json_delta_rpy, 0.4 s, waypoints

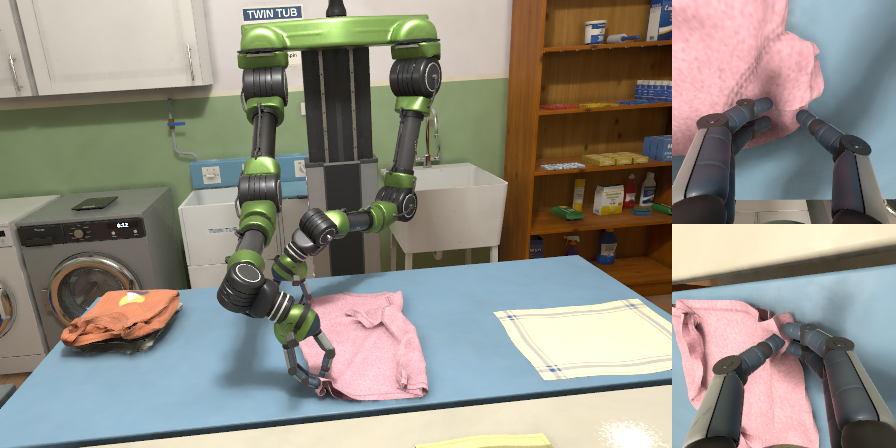R 734 -139 884, 18 29 -94, 3 -96 -29, 0, tips 0 -7 144, 12 7 146, -12 7 146. L 410 -200 870, 0 -10 -99, 13 -99 10, 26, tips 0 22 145, 12 -20 146, -12 -21 146. Base. Camera 1541 -138 1458, -95 6 -31, 8 99 -6

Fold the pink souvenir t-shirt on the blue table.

{"right": {"position": {"x": 0.3, "y": -0.2, "z": -0.2}, "thumb": {"thumb_x": 0.0, "thumb_y": 24.8, "thumb_z": -15.1}, "index": {"index_x": 0.0, "index_y": -20.1, "index_z": -10.4}, "middle": {"middle_x": 0.0, "middle_y": -19.5, "middle_z": -9.6}}, "left": {"position": {"x": 0.0, "y": 2.6, "z": -3.3}, "grip": 0.14, "thumb": {"thumb_x": 0.0, "thumb_y": -4.0, "thumb_z": 0.0}, "index": {"index_x": 0.0, "index_y": 3.2, "index_z": -0.5}, "middle": {"middle_x": 0.0, "middle_y": 4.4, "middle_z": -0.3}}, "base": {"forward": -0.1, "left": 0.0, "turn_left": 0.0}}
